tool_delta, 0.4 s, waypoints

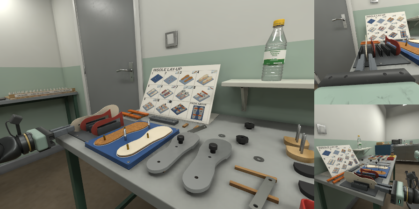R -356 207 545, 60 -3 80, 80 1 -60, 11. Base. Camera 222, -1 22 98, 100 3 0

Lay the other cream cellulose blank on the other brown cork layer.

R500500504500500500500 B500500500
